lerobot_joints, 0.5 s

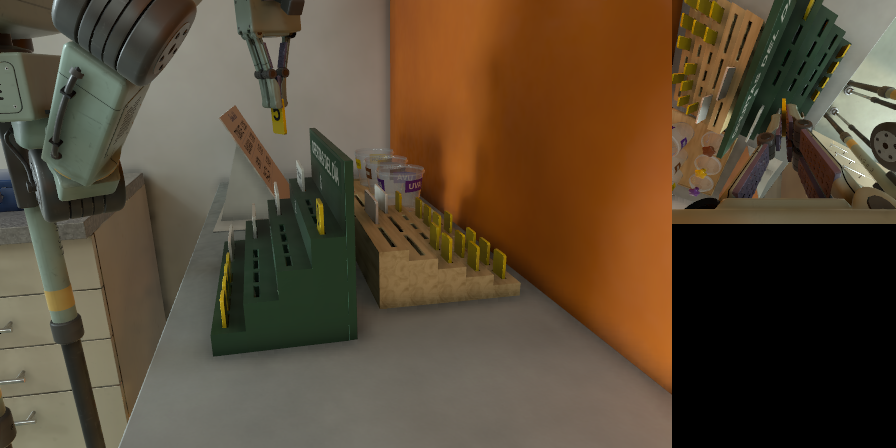R joints 63 119 -47 113 -45 110 132, 525 44 320, 3 1 -100, -88 -47 -3, 4. Torso joints 618. Base. Camera 504 -763 359, 13 95 -30, 99 -14 -4
{"j1.pos": 62.6, "j2.pos": 118.9, "j3.pos": -47.0, "j4.pos": 112.9, "j5.pos": -45.1, "j6.pos": 110.4, "j7.pos": 132.4, "grip.pos": 3, "t1.pos": 617.6, "forward.pos": 0.0, "left.pos": 0.0, "turn_left.pos": 0.0}

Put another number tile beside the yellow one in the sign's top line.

{"j1.pos": 78.3, "j2.pos": 113.3, "j3.pos": -54.3, "j4.pos": 114.8, "j5.pos": -53.2, "j6.pos": 107.8, "j7.pos": 138.7, "grip.pos": 0, "t1.pos": 617.4, "forward.pos": -0.1, "left.pos": 0.1, "turn_left.pos": 0.0}
